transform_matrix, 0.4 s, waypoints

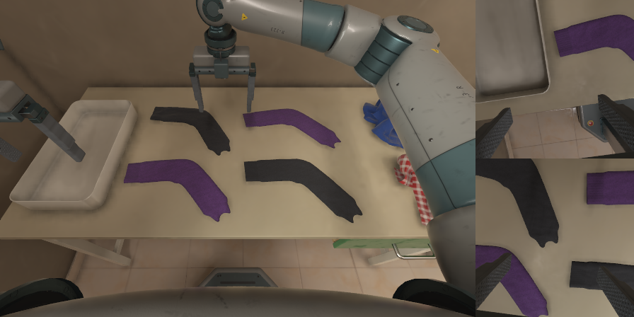R 596 40 1013, 0 0 -100, 0 -100 0, 128. L 384 413 1065, 0 0 -100, 0 -100 0, 128. Base. Head 0 55. Camera 125 3 1423, 57 0 -82, 0 -100 0
right matrix: 1.000 0.001 -0.002 0.596 0.001 -1.000 -0.002 0.040 -0.002 0.002 -1.000 1.013; gripper: 0.128
left matrix: 1.000 0.000 -0.002 0.384 0.000 -1.000 -0.002 0.413 -0.002 0.002 -1.000 1.065; gripper: 0.128
base: 0.000 0.000 0.000
head: 0.001 0.959

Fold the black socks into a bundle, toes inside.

right matrix: 1.000 0.001 -0.002 0.595 0.001 -1.000 -0.002 0.040 -0.002 0.002 -1.000 1.014
left matrix: 1.000 0.000 -0.002 0.384 0.000 -1.000 -0.002 0.413 -0.002 0.002 -1.000 1.066
base: 0.029 0.000 0.000
head: 0.004 0.958
